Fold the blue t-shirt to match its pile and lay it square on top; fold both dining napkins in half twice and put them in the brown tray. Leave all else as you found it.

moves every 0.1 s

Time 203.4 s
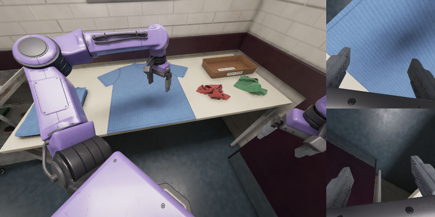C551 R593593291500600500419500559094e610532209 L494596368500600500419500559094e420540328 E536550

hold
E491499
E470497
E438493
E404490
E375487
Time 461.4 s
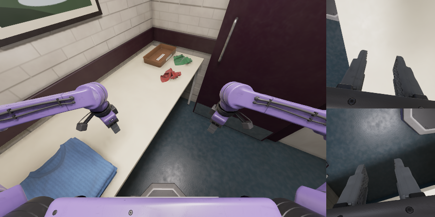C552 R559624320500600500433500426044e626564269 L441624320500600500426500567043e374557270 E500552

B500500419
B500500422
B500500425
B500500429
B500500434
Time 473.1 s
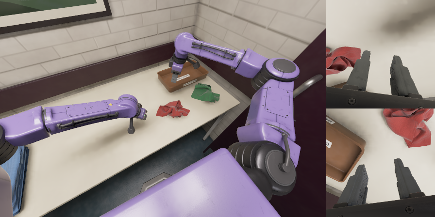C555 R516614389490598516473513405044e588562328 L471643341509593536403500524034e402562271 E474554

R501500517503500501500 L538515533505500499500e537517523
R501500516503500501500 L538516532506500499500e538521521
R500499515 L538517532506500499500e540523519
R500500515502500501500 L537519532506500498500e540525516
R500500514503500501500e496500502 L535521531506500498500e540525512
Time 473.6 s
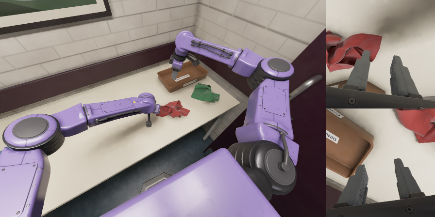C555 R516615396489597519473516405044e585562329 L488652355510590543403499524034e420571281 E474554

R500500511503500502500e499505501 L528526526506500498500e534526507
R500499507 L520528519506500499500e528525505
R500500503502500501500 L511528512505500499500
L504525506
L500519503
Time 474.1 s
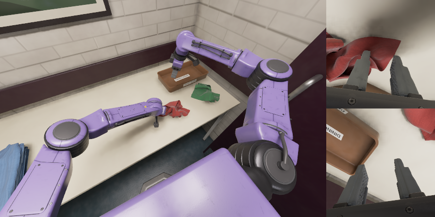C555 R516615399487597523473519406044e585564329 L495663362511587548403499524034e432581283 E474554

L500514500
L500510500
L500509500
hold
hold
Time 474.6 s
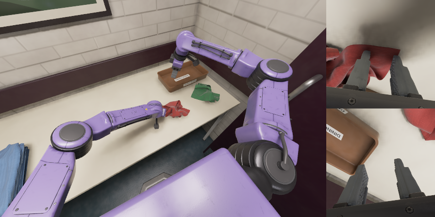C555 R516615399487597523473519406044e585564329 L495667363512586549403499524034e434584283 E474554

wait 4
R499500501
hold
hold
hold
L500502499500500501490
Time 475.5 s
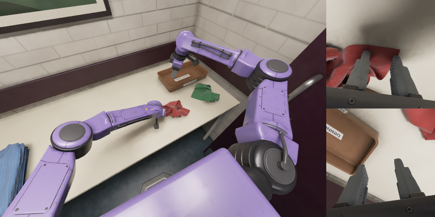C555 R516615399487597523473519406044e585564329 L495667363512586549403500524034e434584283 E474554

L500502499500500501490
L500502500500500500490
L500502500499500500490
L499502500499500500493
L499502500500500501493
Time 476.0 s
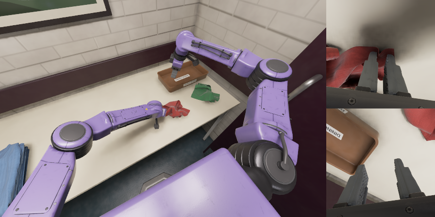C555 R516615399487597523473519406044e585564330 L495667363512587549403500524005e434584283 E474554

L499501500500500500493
L500502500500500500495
hold
hold
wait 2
L498491498
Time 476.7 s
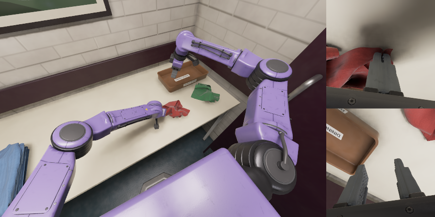C555 R516614399487597523473519406044e585564330 L495667363512586549403499524001e434584283 E474554

L497481495e488489500
L496473494
L494471493500501500500
R499499499499497501500 L491464492499504500500
R500500499498493502500e501501500 L488458491498507501500e475474495
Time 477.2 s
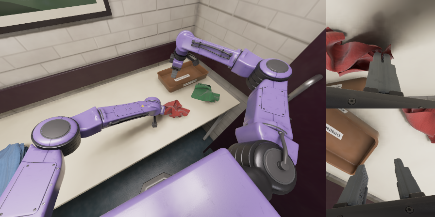C555 R516615399487597522474518405044e585564329 L493656360512586549403499526001e427576283 E474554

R500500498497490502500 L485454489497509501500e471473492
R500500497498490502500 L483453488497510501500e470476490
R500500496498491501500 L482452487498510501500e470476488
R500499495498492501500 L481452487498509501500e471477486
R501500495498492501500 L480453487498509501500e473478485
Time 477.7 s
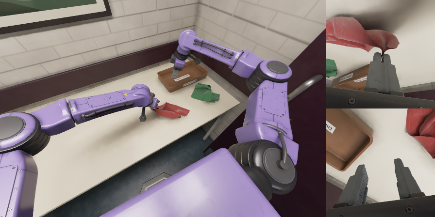C555 R516615398481597516488514402044e586565329 L485635354518588544408499539001e413565278 E474554

R501500495498492502500 L479454487497509501500e475480484
R501500495498492502500 L479454487497508501500e476481483
R500500494498492502500 L478454487497508500500e477482482
R500500493498492501500 L478453486498508500500e479483482
R500500493498492502500 L477454485498509501500e480485481
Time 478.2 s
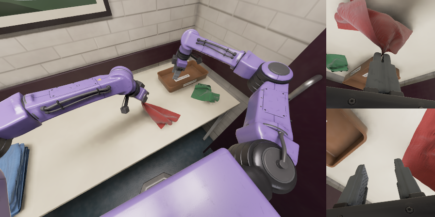C555 R516615395477597510500511401044e587566329 L475613348522590538414500551001e402556270 E474554

R499499493497491503500 L477454485498509501500e481487481
R499500492497491505500 L476455485499509500500
R498501490496492507500 L475456485500509499500
R496502488496492508500 L475456485500508499500
R493502486496492509500 L475456484500508499500e483492479
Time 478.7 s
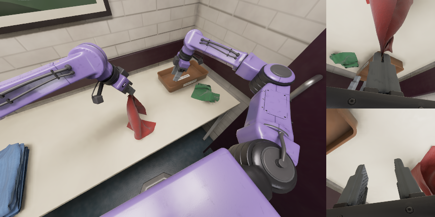C555 R516615391468595502513506401044e589567327 L464592341527590534422500562001e393549260 E474554

R491503484496491509500 L474456484500508499500e485494480
R490505482495492509500 L473457484501508499500e485495480
R487505480495492509500 L472458484501508499500
R485505478495492509500 L472458484501508499500
R484506476496491509500 L471458483501509499500
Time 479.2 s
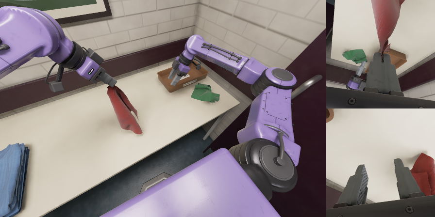C555 R510617382455589490526502403044e592570326 L452573334533589532430500572001e386546250 E474554

R483507475496492509500 L471459483501509499500
R482508473495492509500 L471459483500508499500e493495484
R480508472495492509500 L471460482500508499500e495495486
R479508471495491509500 L470460482501508499500e496494487
R479508470496491509500 L469461482501508499500e497492487
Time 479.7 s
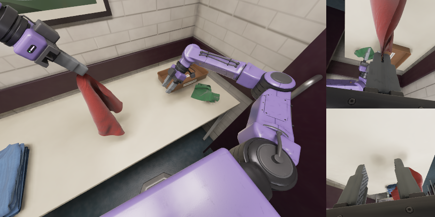C555 R502621370445581477538500408044e593573325 L439554325538588529440500580001e383543243 E474554

R478509469496492509500 L469461482501508499500e499491488
R477509468496492509500 L468462481500508499500e501489489
R478509469495492509500 L470465482501507499500e501491491
R485506479 L480476488500505499500
hold
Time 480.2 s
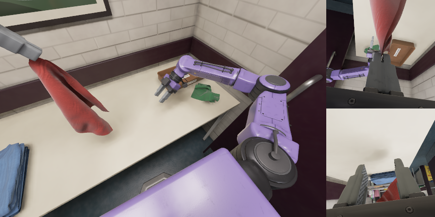C555 R492625357439571465549500413044e592576326 L425538318543586525450500586001e383539238 E474554

R499500498
L501500501
hold
hold
E509496
